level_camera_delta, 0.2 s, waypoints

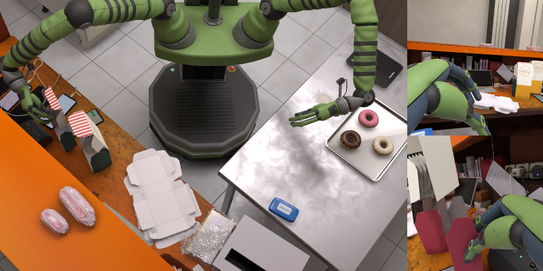R -477 1661 958, 68 70 -21, -2 -27 -96, 0, tips 15 31 146, 23 44 144, 6 46 143. L 441 1522 908, -76 64 9, 49 48 73, 50, tips 15 -9 146, 23 -74 144, 6 -74 144. Camera 1765, 6 88 47, 100 -7 0

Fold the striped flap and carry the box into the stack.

R522507460501504497500t502511500i498493496m500496498 L500500500500500500501t500501500i500500500m500500500
